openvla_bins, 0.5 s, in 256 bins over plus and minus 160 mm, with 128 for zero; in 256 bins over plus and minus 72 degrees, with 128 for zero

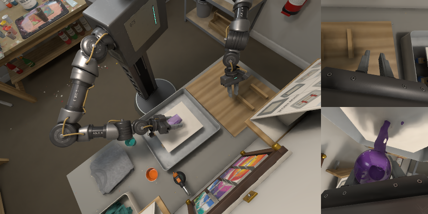R 90 80 785, 92 -8 38, -37 -48 79, 60. L 406 -74 807, 31 79 53, -93 37 -1, 24. Base. Camera 915, -14 -37 -92

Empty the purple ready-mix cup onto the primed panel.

116 125 99 157 153 123 134 128 128 128 128 128 128 55 128 128 128
